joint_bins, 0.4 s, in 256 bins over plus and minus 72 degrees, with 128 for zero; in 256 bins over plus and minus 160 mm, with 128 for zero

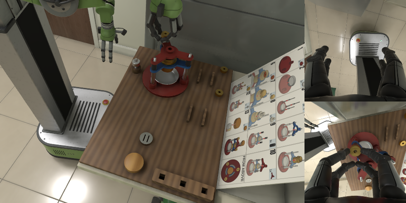R joints -13 -15 71 59 115 154 148, 477 -104 1034, 0 0 -100, 94 -34 0, 22, tips 18 -19 147, 18 20 147, -18 7 143, -18 -8 143. L joints -16 -31 4 93 158 78 -96, 208 161 696, 0 0 -100, 0 -100 0, 126, tips 18 74 147, 18 -74 147, -18 -74 147, -18 74 147. Torso joints 828. Base. Camera 483 -732 1526, -2 58 -81, 99 11 6

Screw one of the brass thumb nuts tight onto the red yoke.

128 129 126 130 127 129 132 15 128 125 129 128 131 129 128 131 129 128 126 129 128 128 128 128 128 128 128 255 128 128 128 128 128 128 128 128 128 128 128 128 128 128 128 128
